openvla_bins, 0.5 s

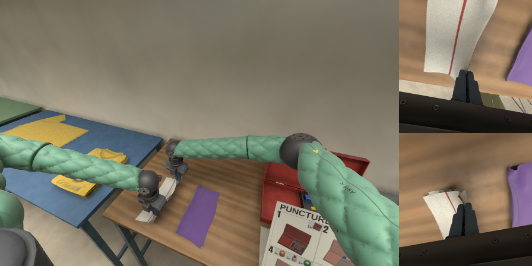R -117 250 856, 0 83 56, 92 22 -32, 2. L -197 356 701, 0 83 56, 92 22 -32, 2. Base. Camera 757, 0 -83 -56

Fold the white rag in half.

158 165 138 128 128 128 1 158 165 138 128 128 128 0 128 128 128
